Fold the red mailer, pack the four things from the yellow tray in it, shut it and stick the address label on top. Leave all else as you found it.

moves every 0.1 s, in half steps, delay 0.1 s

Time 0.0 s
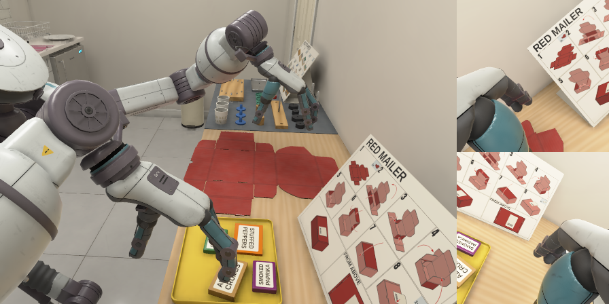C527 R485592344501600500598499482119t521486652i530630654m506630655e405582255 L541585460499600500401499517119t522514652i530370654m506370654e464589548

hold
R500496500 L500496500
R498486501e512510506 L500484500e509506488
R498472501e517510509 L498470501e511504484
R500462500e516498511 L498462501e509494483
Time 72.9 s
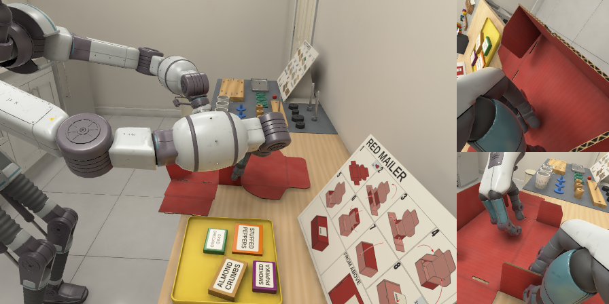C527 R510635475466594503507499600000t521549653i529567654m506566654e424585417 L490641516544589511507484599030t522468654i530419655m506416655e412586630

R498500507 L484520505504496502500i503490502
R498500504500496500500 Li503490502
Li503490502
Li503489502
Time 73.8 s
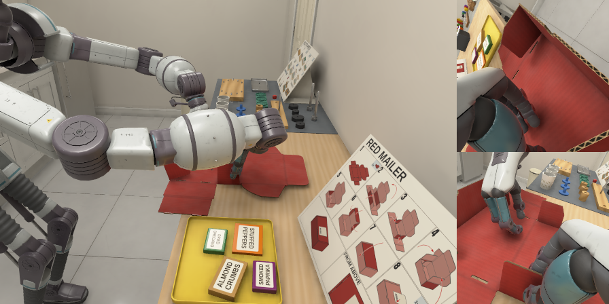C527 R508634476474596501504500600000t522549653i529567654m506566655e423585414 L488641517543589512504484599031t522468654i530417654m506416655e411586631

R468482502498500454500
R468482504499500453500 Li502489502
R468484504500500454500e437510415
R465488504500498454500
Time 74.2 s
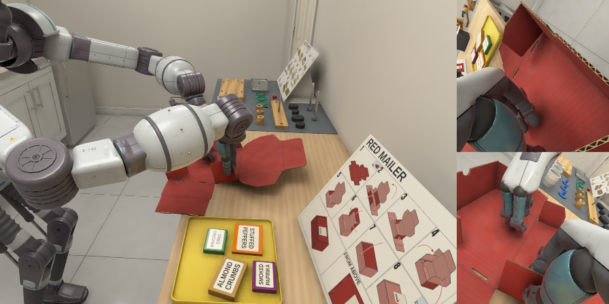C527 R503630476508600498505502600000t522549653i529567654m506565655e410589393 L487641517543589512504484599031t522468654i530417654m506416655e411586631

R464492505499498453500 Li502489503
R464496505499498456500 Li501489503
R465500504499498456500 L501520502
R465506504499498456500
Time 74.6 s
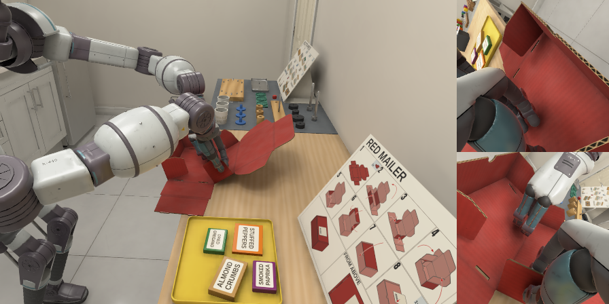C527 R497628476541591496505502600000t522549653i529567654m506565654e397591378 L487641517543589512504484599031t522468654i530417655m506416655e411586631

R465510504498498458500
R468516504498498458500
R471520505498498461500
R478518504498498474500
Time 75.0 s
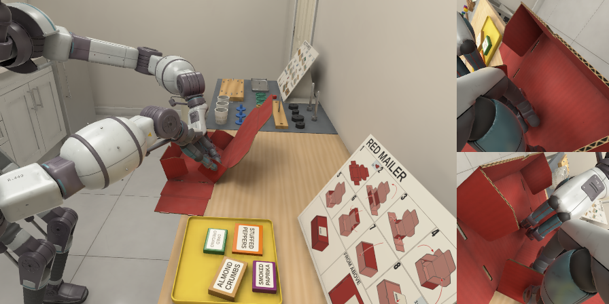C527 R491628477568573495506502600000t521549653i529567654m506565654e384596369 L487641517543589512505484599031t522468654i530417655m506416655e411586631

R491514502500500490500
hold
hold
R503512500
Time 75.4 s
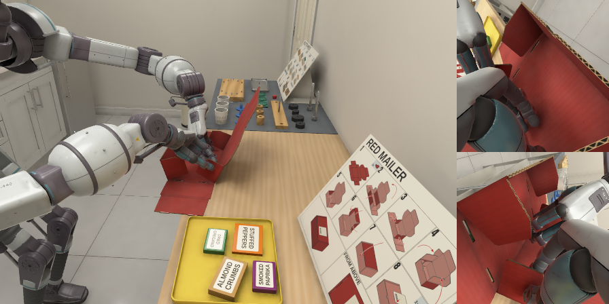C527 R489628477575566495506501600000t521549653i529567654m506565654e379599366 L487641517543589512505484599031t522468654i530417655m506416655e411586631

R497514500t503519493i500488496m500493496
R490518500t503516494i500490496m500494496
R486520501t502514495i500491497m500495497
R486522501t502513496i500492497m500496498e492500493
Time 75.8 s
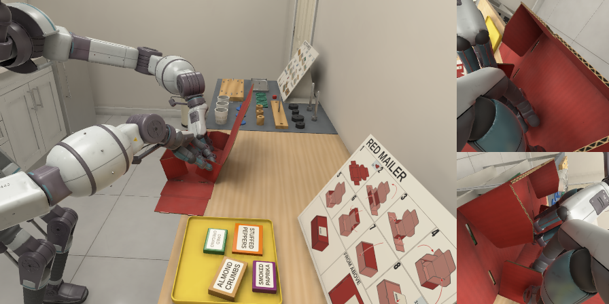C527 R487629477575566495506501600000t521548653i530568654m506565654e378600366 L487641517543589512505484599031t522468654i530417655m506416655e411586631

R487522500t503512496m500497499
R492522499i500492497
R496520501t504511497i500493497
hold
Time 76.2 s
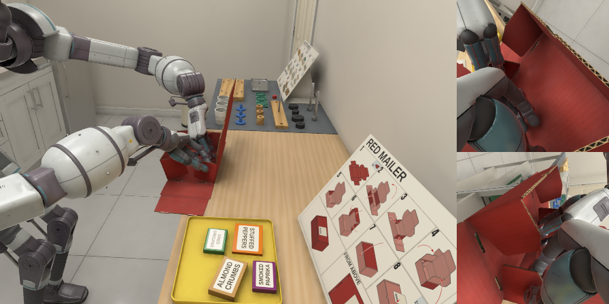C527 R484630477575566495506501600000t520548653i530568655m505565654e376600365 L487641517543589512505484599031t522468654i530417655m506416655e411586631

hold
R504514499m501498499
Rt504510497
R506514498500498503500 L500520500504498502500
R506514498500496503500 L496520501504494502500
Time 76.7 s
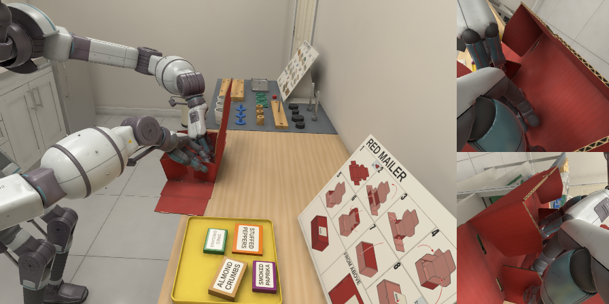C527 R484631477575566495506501600000t521548653i530568654m506565654e376600364 L487641517543589512505484599031t522468654i530417655m506416655e411586631

R508514497500494503500 L493520500504494502500
R506514498500494503500 L493518500504494502500i501489501
R506514498498494504500 L490518500502496503500i502489501
R508514497498494504500 L490518500502496503500i502490501
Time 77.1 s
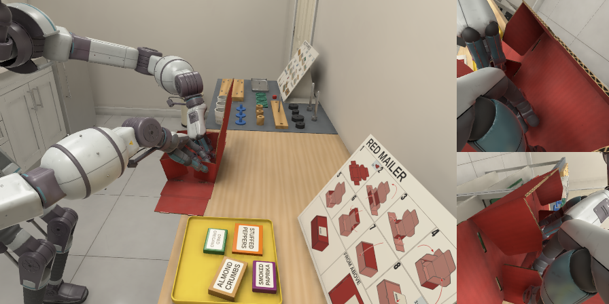C527 R484630477575566498502501600000t521548653i530568654m506565654e376598364 L486641517543589515500484599031t522468654i529416655m506416655e411586632

L493516500
hold
Li503493502
hold
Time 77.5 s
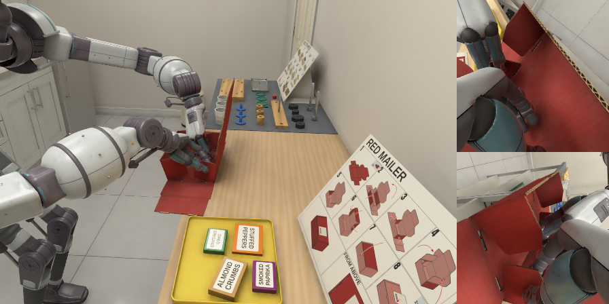C527 R484630477575566500499501600000t521548653i530569654m506565653e376597363 L485641517542589515498484599032t522468654i529414655m506416655e410587632

Rt503513496i500491497 L497512500i503494502
Rt504520493i499486495m500495498 L496486501501502502500i503495501e502484506
R506512498t504524491i499484494m500494498 L492454506500506503500
Rm500494497 L486416518494514502500i500502499
L477402533488522501500i498506499
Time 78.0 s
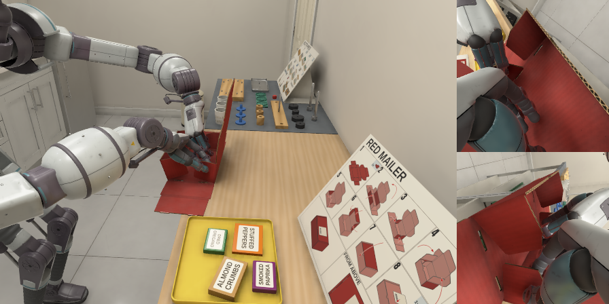C527 R485630477575566500499501600000t521548653i530568655m506564654e376597363 L484636518542590514500484599035t522468654i532409656m506416655e410584633

Rt505523491i500484493 L481416560486520505500i498507499
L495440585487514513500
L509468607489508519500e451478555
L521490620494502522500e457482546
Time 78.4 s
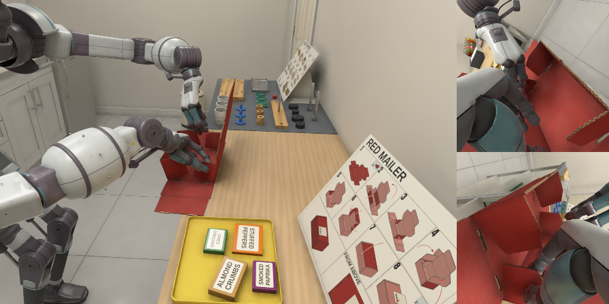C527 R485630477575567500499501600000t522548653i531568654m506564653e376597363 L480618529540592500513494599031t522468654i530416655m506416655e402577645

L539506614498498524500e475492524
R504514499498500501500 L555524599501496524500e502500499
L580542578507496525500e534504469
R503514498 L595556561511496527500e561506441
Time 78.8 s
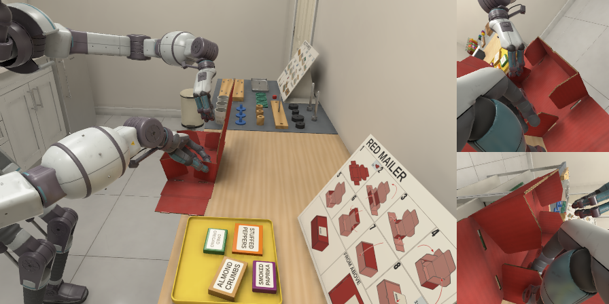C527 R485630477575566500499502600000t522548653i531568654m506564653e376597363 L486618552525597497514499599031t522468654i530417655m506416655e397575651

L595564545512494526500
L584566534514494522500
L558566516513496517500
L533564500511498511500
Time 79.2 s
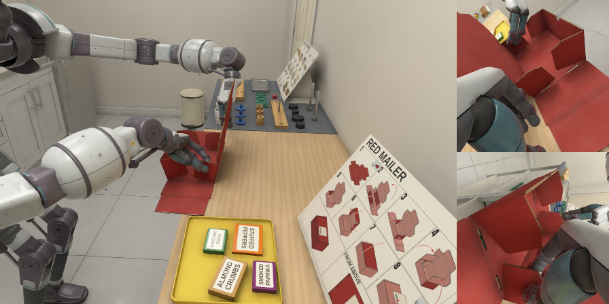C527 R485630477575566500499502600000t522548653i531568654m506564653e376597363 L504631564506600505511495599031t522468654i530417655m506416655e410577637

L515558496
L508544497506500501500e506510485
L503524500e504500495
Rm500495498
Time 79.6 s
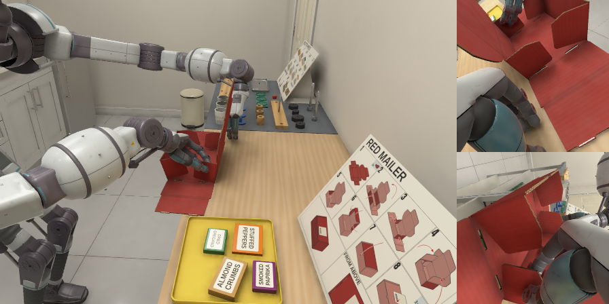C527 R485630477575566500499502600000t522548653i531568654m506564653e376597363 L508642564501600510511490599031t522468654i530417655m506416655e415581629

hold
L501510502500500500500
L498510501
L488508501
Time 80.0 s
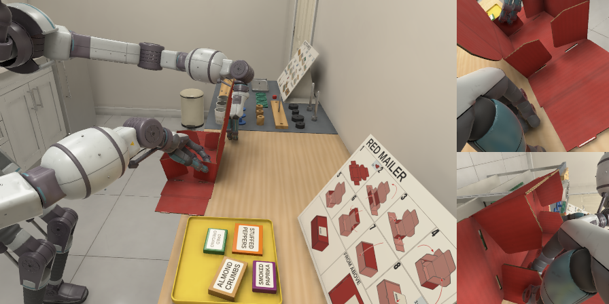C527 R484630477575566500499501600000t522548653i531568654m505564654e376597363 L508642564501600510511490599030t522468654i530418655m506416655e415580629

L477508503i500498500
L469508506
L469506506i500497500
L480494503
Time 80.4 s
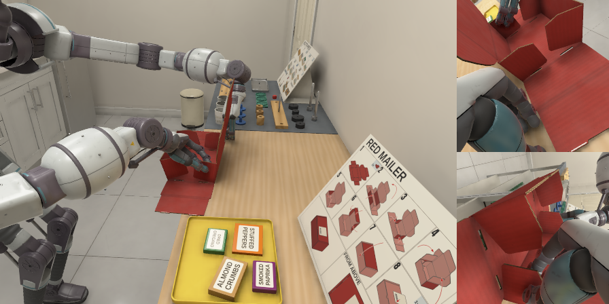C527 R484630477575566500499501600000t522548653i531568654m505564654e376597363 L504643564501599510511490599030t522468654i530418654m506416655e412581632

L487484503499500498500i500497501
L475474507490504487500i500499501
L451474515480508477500i500501500e430502576
L431480525473510468500e399508598
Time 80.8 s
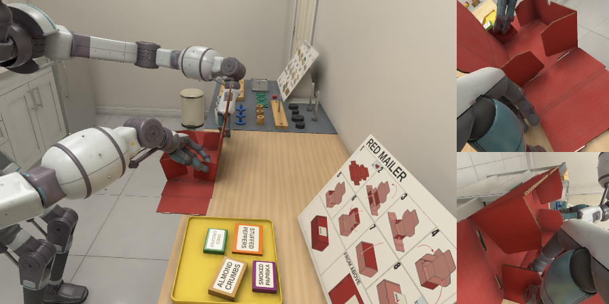C527 R485630477575566500499501600000t522549653i531567654m505564654e376597363 L499639565505600508512492599032t522468654i530415655m506416655e407581639

L421490528467512460500e377514602
L417494526463514458500e368512594
L418494525464514460500
L424500523467512460500
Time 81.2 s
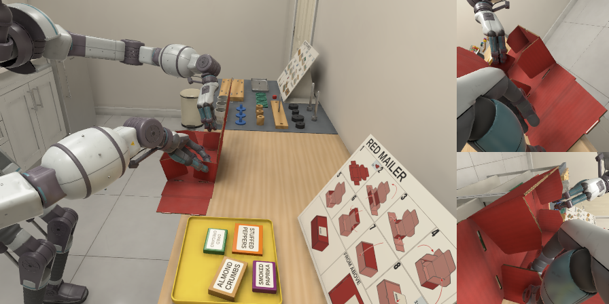C527 R485630478575566500499501600000t522548653i531567654m505564654e376597363 L484636569532593484521509597031t522468654i530417654m506416655e382582660

L427506520470510460500e386490555
L438510517473506465500e400486544
L448514515477502467500e420488531
L453520511480500470500e431494522
